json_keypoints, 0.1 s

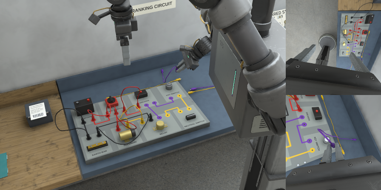R 167 -569 155, 57 -28 -77, 7 -92 38, 12. L 450 -80 590, 0 0 -100, 0 -100 0, 110. Base. Camera 470 828 1135, -6 -78 -63, -99 12 -5
{"right": {"points": [98.3, -535.4, 247.7, 165.8, -553.8, 148.9, 168.0, -583.6, 161.2]}, "left": {"points": [450.4, -80.1, 709.8, 450.4, -144.7, 589.6, 450.0, -14.7, 590.1]}, "base": [0.0, 0.0, 0.000]}

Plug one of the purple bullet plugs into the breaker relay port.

{"right": {"points": [153.3, -506.3, 255.3, 228.6, -518.2, 162.1, 228.9, -537.6, 167.0]}, "left": {"points": [450.6, -79.9, 709.8, 450.5, -144.6, 589.6, 450.1, -14.6, 590.0]}, "base": [-0.1, 0.0, 0.000]}
